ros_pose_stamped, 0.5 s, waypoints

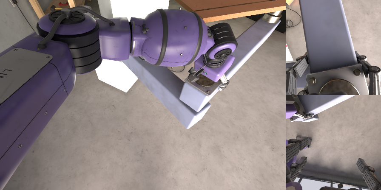R 456 -530 997, 0 0 -100, 0 -100 0, 128. L 588 -339 730, 27 -37 -89, -83 -56 -1, 101. Camera 230 -10 1149, 60 -9 -79, -15 -99 0
right_pose: {position: {x: 0.4558, y: -0.5304, z: 0.9966}, orientation: {x: -1.000, y: 0.000, z: 0.000, w: 0.000}}
right_gripper: {position: 0.1279}
left_pose: {position: {x: 0.5885, y: -0.3393, z: 0.7299}, orientation: {x: 0.859, y: -0.455, z: 0.210, w: 0.103}}
left_gripper: {position: 0.1006}

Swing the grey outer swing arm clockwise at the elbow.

right_pose: {position: {x: 0.4554, y: -0.5309, z: 0.9968}, orientation: {x: -1.000, y: 0.000, z: 0.000, w: 0.000}}
right_gripper: {position: 0.1280}
left_pose: {position: {x: 0.5191, y: -0.2507, z: 0.7272}, orientation: {x: 0.767, y: -0.594, z: 0.188, w: 0.150}}
left_gripper: {position: 0.0916}
